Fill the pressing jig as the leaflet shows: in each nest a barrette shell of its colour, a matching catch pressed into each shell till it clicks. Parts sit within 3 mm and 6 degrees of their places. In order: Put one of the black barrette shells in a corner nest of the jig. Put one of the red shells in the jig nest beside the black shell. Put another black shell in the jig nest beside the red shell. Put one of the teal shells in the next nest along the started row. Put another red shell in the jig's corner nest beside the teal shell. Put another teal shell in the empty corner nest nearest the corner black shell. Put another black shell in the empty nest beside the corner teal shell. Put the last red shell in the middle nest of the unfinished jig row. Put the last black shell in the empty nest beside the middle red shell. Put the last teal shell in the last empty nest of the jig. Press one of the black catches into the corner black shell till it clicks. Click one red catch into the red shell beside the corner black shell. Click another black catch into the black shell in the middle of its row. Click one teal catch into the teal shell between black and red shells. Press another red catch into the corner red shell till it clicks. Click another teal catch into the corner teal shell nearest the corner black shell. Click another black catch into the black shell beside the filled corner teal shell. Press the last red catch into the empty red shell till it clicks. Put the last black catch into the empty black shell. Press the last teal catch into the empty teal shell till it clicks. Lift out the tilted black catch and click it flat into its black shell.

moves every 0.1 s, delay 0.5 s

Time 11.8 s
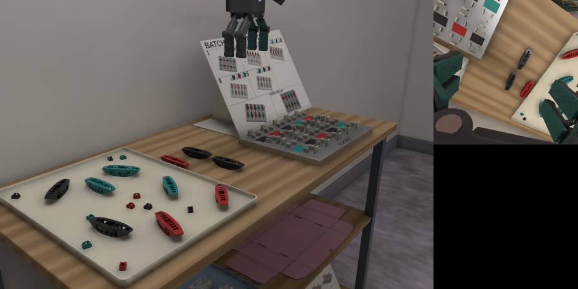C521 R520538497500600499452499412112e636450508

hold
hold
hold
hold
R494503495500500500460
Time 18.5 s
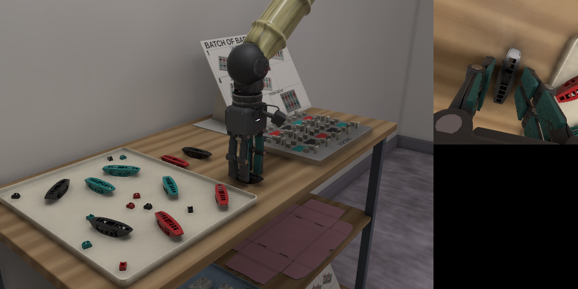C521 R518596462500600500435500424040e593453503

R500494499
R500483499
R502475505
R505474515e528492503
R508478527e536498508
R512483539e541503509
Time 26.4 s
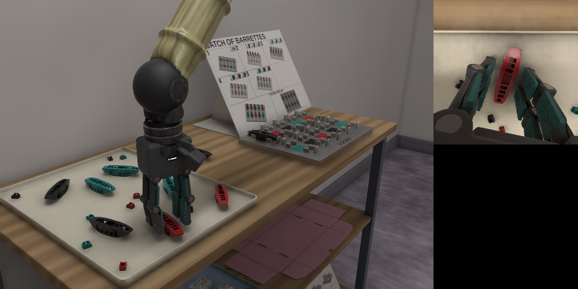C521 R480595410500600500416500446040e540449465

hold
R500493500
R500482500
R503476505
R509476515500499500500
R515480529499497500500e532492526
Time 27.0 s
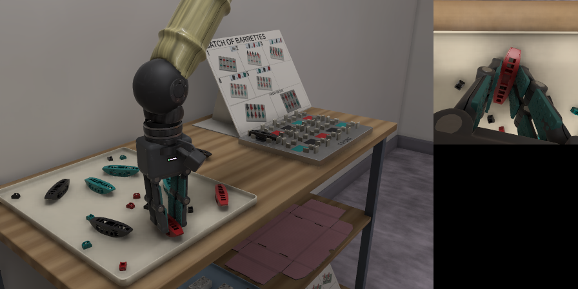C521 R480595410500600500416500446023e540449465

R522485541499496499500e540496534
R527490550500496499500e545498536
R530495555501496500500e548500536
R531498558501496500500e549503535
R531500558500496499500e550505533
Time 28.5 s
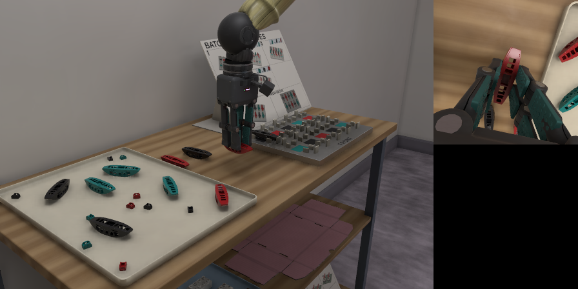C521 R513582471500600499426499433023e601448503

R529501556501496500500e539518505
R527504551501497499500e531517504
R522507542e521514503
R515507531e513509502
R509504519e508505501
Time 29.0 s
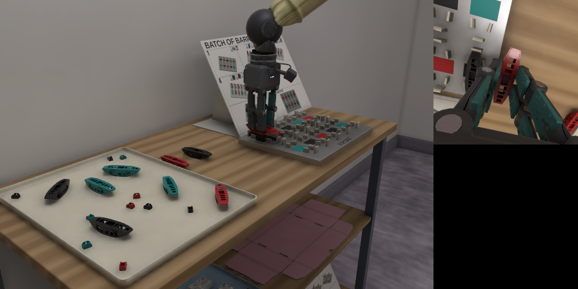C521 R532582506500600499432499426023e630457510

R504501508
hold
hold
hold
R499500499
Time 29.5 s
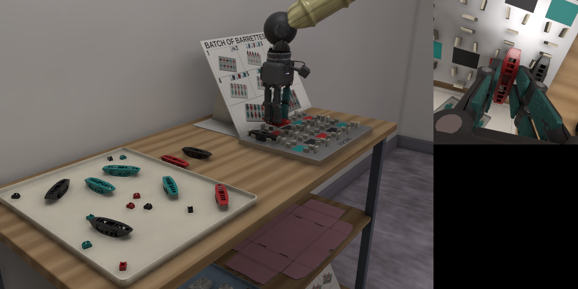C521 R543585528500600499435499424023e646466513

hold
hold
hold
hold
hold
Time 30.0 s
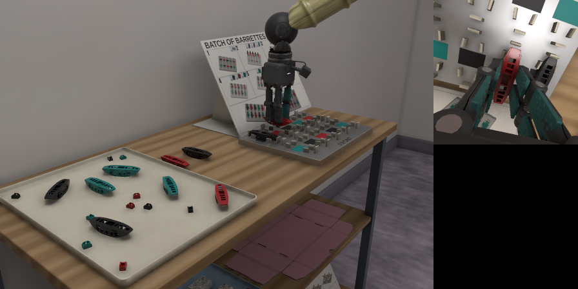C521 R544585530500600500435500424023e647466513

R499503499
R499507499
R500511499
R500512499
R500511499
R500508499
R500504500
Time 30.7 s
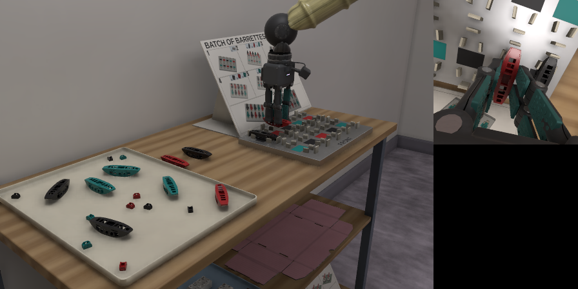C521 R544586530500600500435500424023e646466513

hold
hold
R499501499500499500517
hold
hold
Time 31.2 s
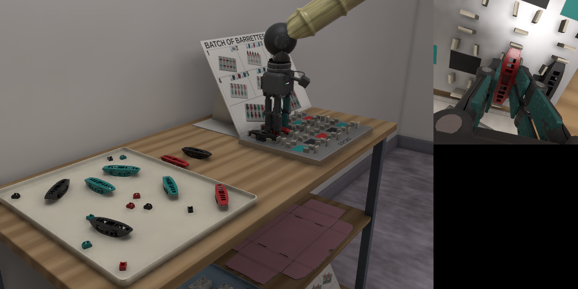C521 R544592530500600500435500424023e643468514

R500500500
R500498500
R500490499e507499499
R499481498e509497498
R494479491
R487482482500499500500
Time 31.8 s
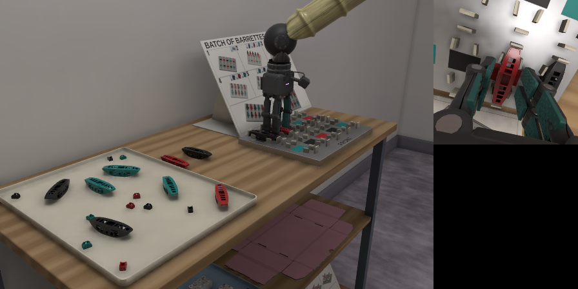C521 R544592530500600500436500424040e643468514

R478486472500497500500
R470488464500496500500e472485497
R465493460500496500500e463487497
R462498460500497500500e455488496
R456500462500496500500e449489495
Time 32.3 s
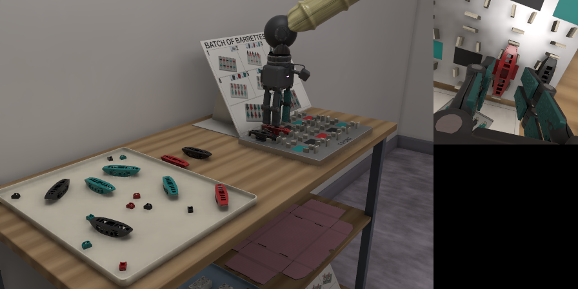C521 R543586528500600500436500424040e645466513

R452500465500496500500e446493494
R448500471499496500500e445496492
R446500478499496501500e446500491
R448503488500497501500e451505492
R453506496500498501500e457510494
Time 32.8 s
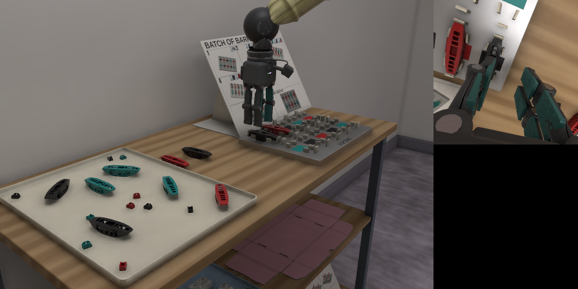C521 R527581510500600500440500420040e628458511

R464507501e468511496
R476506504e480509498
R488503504
hold
hold
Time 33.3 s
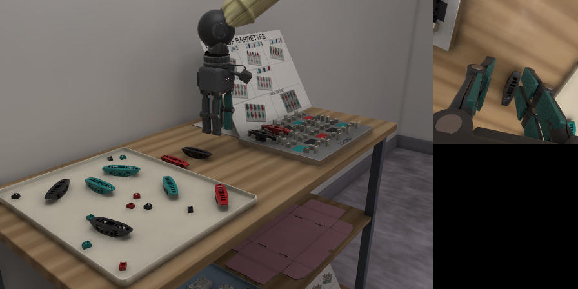C521 R499582496501600500446501416040e598457506

hold
R500500500
R500502500
R502511502500502500500
R502520504500504500500
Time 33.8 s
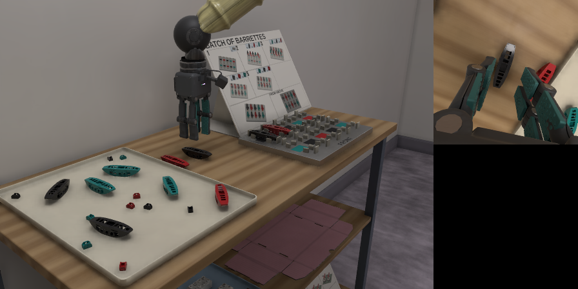C521 R488585497500600500447500415040e588460505

R501523503
R500520500e493511502
R500513499e496509502
R500507499
R499503499
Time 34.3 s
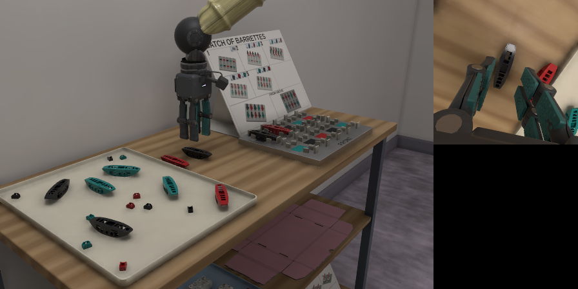C521 R488586498500600500446500416040e588461505

hold
hold
hold
hold
R500499499500500500460
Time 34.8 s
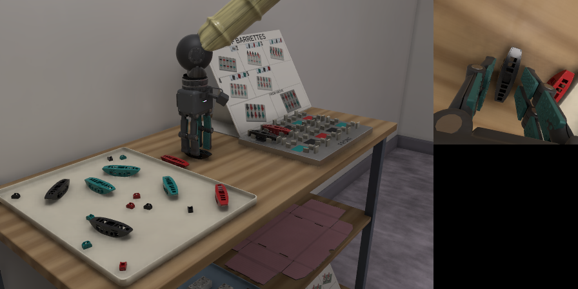C521 R489596499500600500444500417040e585465506

hold
hold
R500500500
R500498500
R500488500
R502478499
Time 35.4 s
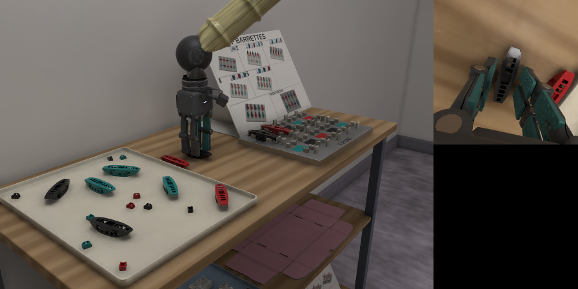C521 R488596498500600500444500417035e584465506

R511473496500501500500e517485500
R522475494e526484502
R535479496500502500500e537484504
R546485501500502499500e546488506
R553491511500502499500e552494508
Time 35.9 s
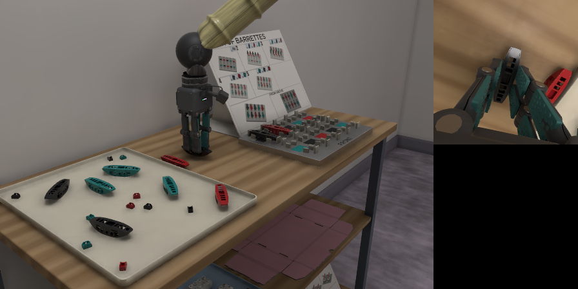C521 R488593498500600500444500417023e585464506

R555497520500503499500e556500509
R552500529e556505508
R549501535500502499500e555509507
R546500539500503499500e553512506
R544500542500503499500e550514504
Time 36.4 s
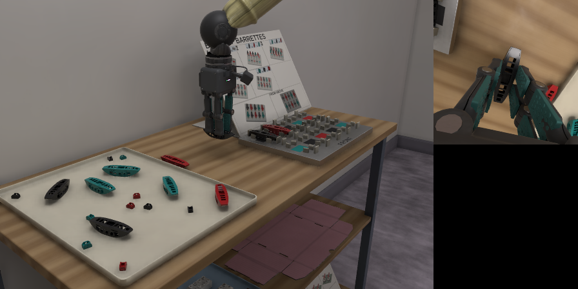C521 R503582497499600500442500419023e602456507

R542500545500503499500e547515502
R539501546e542517501
R535503545501502500500e535517501
R530507541e527516501
R522508532501501499500e517513501
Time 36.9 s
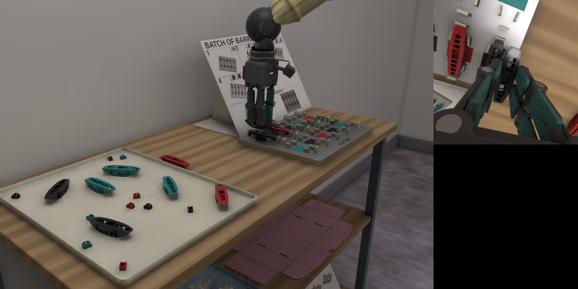C521 R533581515499600500438499422023e633459511

R515507522
R507503511
hold
hold
hold
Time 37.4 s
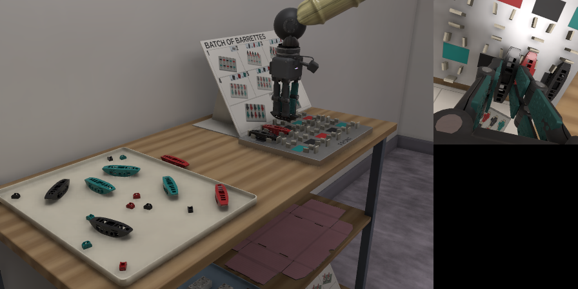C521 R551583538499600499435499424023e654469512

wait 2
R499504499
R499508499
R500511499
R500512499
R500511499
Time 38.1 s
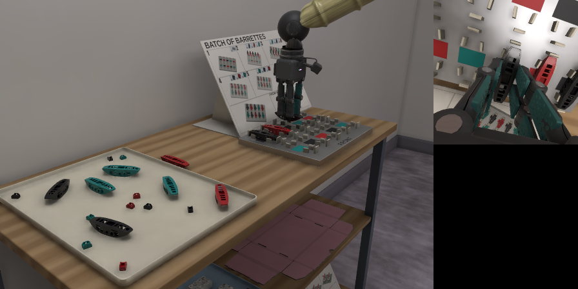C521 R554585542500600500435500424023e657471512

R499509500
R500505499
hold
hold
R500502499500500500517
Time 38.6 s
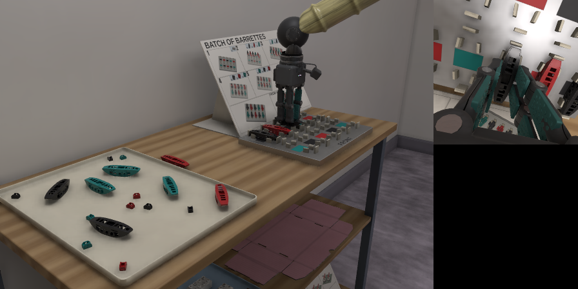C521 R554589542500600500435500424023e655472513

hold
hold
hold
R500493499
R500484500e508499498
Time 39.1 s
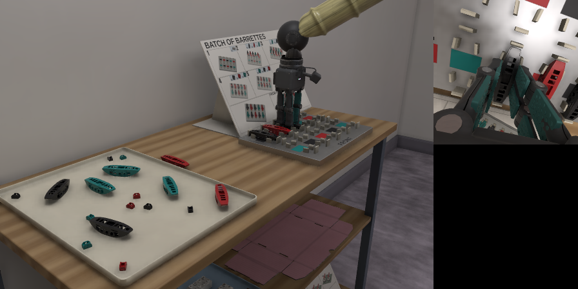C521 R554591542500600500435500424023e654472514

R496479495500494500500
R491481487500485500500
R482485477500474500500
R474488467500463499500e483493501
R469491460500456499500e476493502
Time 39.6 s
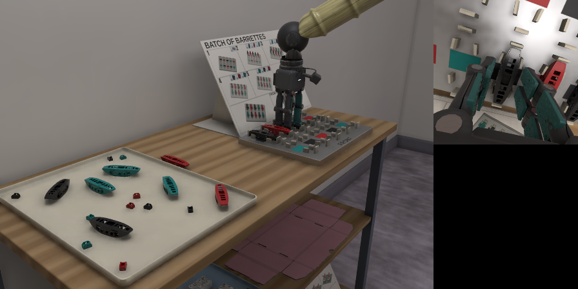C521 R554591542500600500435500424040e654472513

R465496458500454500500e469493503
R461499457500454500500e461491502
R458500458500454500500e457493502
R456500459500454500500e455495501
R454500460499454501500e452496499
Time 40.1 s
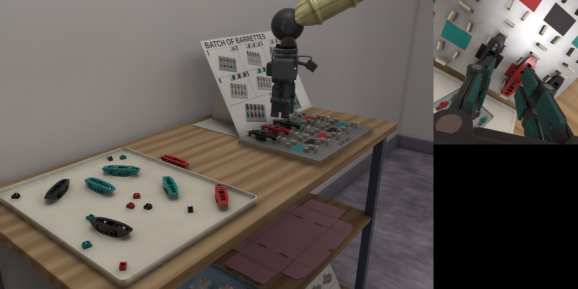C521 R549583535500600500460500409040e652469513

R453500462499454501500e451499498
R452499464500454500500e451501497
R452499466500454500500e451504496
R451500468500454501500e452506494
R449500470499454501500e451507492
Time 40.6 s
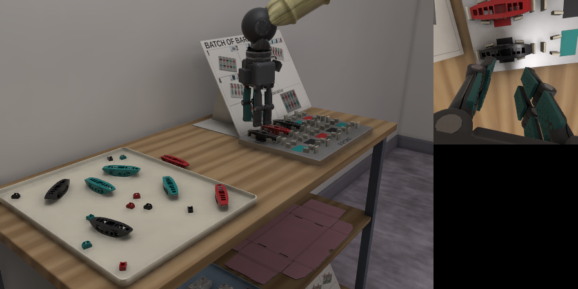C521 R528581513501600501543500410040e630464514

R448500471499455501500e451510491
R447499473500454501500e452512490
R447499475500454501500e452514488
R446500476500454501500e454516487
R445500478500454501500e454518485
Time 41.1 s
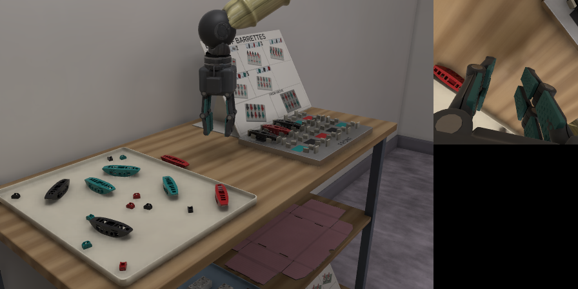C521 R500581491501600501599499484040e603465511

R447501481500454501500e456519484
R452503484501454501500e460520484
R460504487501463501500e467519486
R470504491500478501500
R482503496500489501500
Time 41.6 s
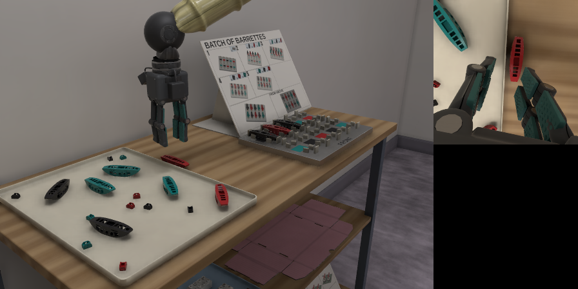C521 R472581477501600500576500565040e576471505

R493501499
hold
hold
hold
hold
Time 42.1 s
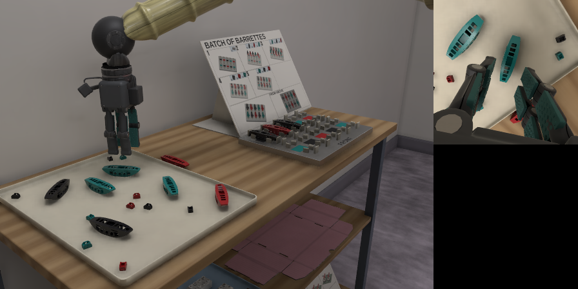C521 R448583468501600500516500599040e556481497

hold
hold
R501499501
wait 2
R500500500
hold
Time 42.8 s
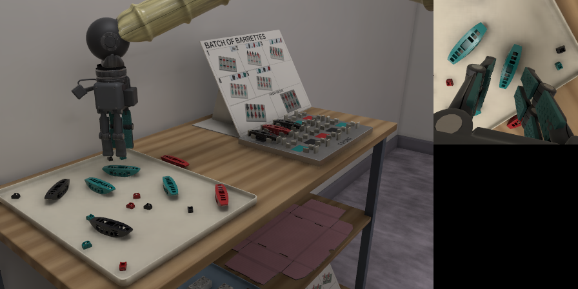C521 R446583468500600500512500599040e555482496

R499500499
hold
R500500499
hold
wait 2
R499507503500501500500
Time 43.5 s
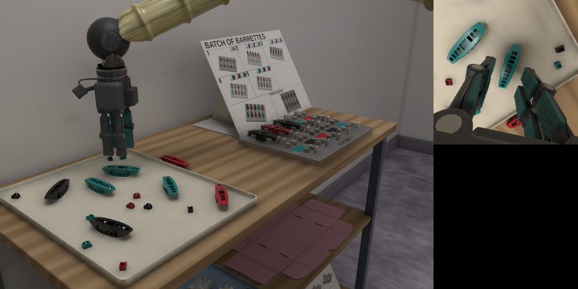C521 R446583468500600500512500599040e555482496

R498515505500503500500
R499523504
R500525501e496514501
R500518500
R500509500
R500503500
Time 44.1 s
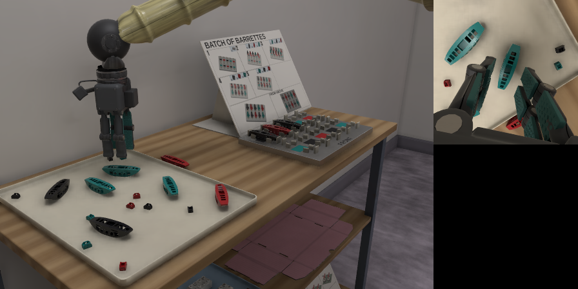C521 R446585469500600500514500599040e555482496

hold
hold
R500500500500500500460
hold
hold
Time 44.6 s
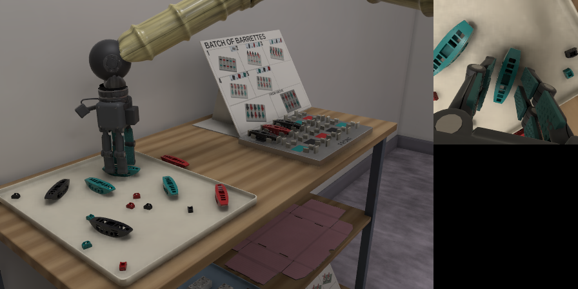C521 R446594470500600500515500599040e552487496

hold
R500497500
R500488500
R502478500500502500500
R512474502500510500500e515484506
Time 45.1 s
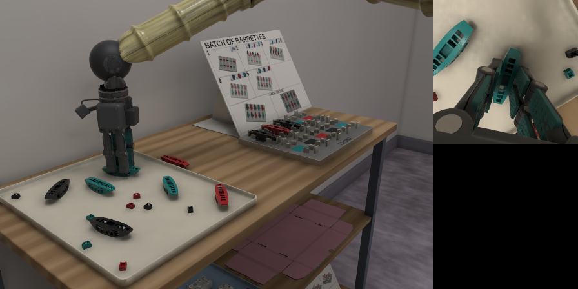C521 R446595470500600500515500599023e552488496

R524477505500520500500
R538482510500531500500
R549487514499541500500e542476517
R557492518499545499500e549479519
R561497522499546499500e552482518
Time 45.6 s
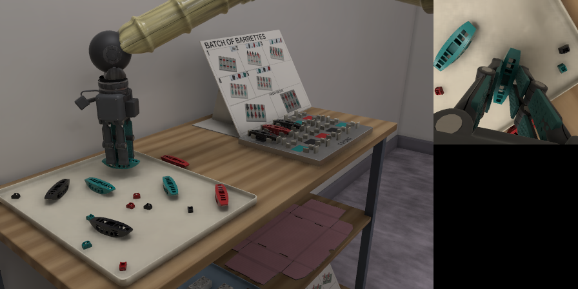C521 R447589470500600500518500598023e554485496

R561500524499546499500e553484516
R561501526499546499500e555487515
R559500530500546499500e556489513
R558500533500546499500e556492511
R558500535500547499500e558495509
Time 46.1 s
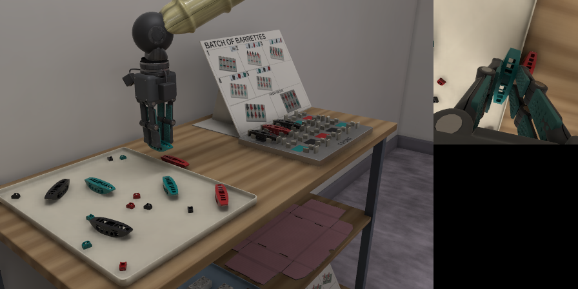C521 R471581477499600500576500565023e573472504

R556500537500547499500e558497507
R553500539500546499500e556500505
R551500541500546499500e554503503
R550500542500546499500e553506501
R548500544500545499500e552508499
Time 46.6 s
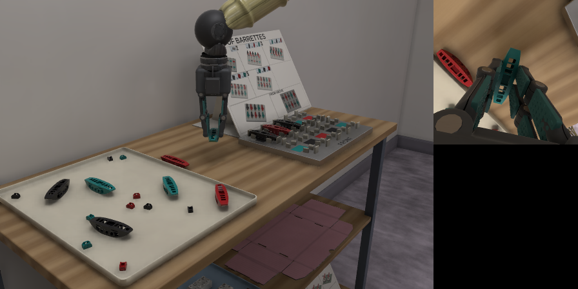C521 R503581493499600500599501485023e604466512

R547500547500546499500e550511498
R546500549500546499500e547513497
R544500550501546499500e542513496
R543500550501546499500e537515496
R538503547500546499500e529512496
